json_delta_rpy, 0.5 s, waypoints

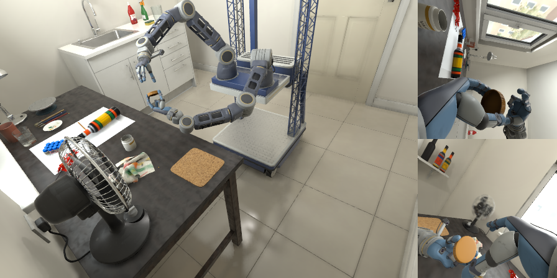R 821 -113 1020, 27 50 -82, 79 37 49, 81, tips 13 -10 103, 20 89 104, 5 90 105, -8 34 57. L 841 -77 961, -28 -50 82, -54 79 29, 49, tips 13 -10 105, 20 -71 105, 6 -72 105, -8 -36 47. Camera 1367 811 1457, -53 -56 -64, -64 76 -14

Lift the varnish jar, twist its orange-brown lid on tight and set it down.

{"right": {"position": {"x": 9.0, "y": 18.0, "z": -32.3}, "grip": 0.95, "thumb": {"thumb_x": 0.0, "thumb_y": 5.0, "thumb_z": 1.0}, "index": {"index_x": 0.0, "index_y": -5.6, "index_z": 1.2}, "middle": {"middle_x": 0.0, "middle_y": -5.0, "middle_z": 0.0}, "ring": {"ring_x": 0.3, "ring_y": -0.2, "ring_z": -0.8}}, "left": {"position": {"x": 0.8, "y": -0.6, "z": -0.8}, "rotation": {"roll": 0.4, "pitch": 0.3, "yaw": 0.4}, "grip": 0.43, "thumb": {"thumb_x": 3.6, "thumb_y": -44.9, "thumb_z": -16.0}, "index": {"index_x": -1.9, "index_y": 24.0, "index_z": -4.6}, "middle": {"middle_x": -0.5, "middle_y": 23.0, "middle_z": -5.7}, "ring": {"ring_x": 0.0, "ring_y": 0.9, "ring_z": 0.8}}}
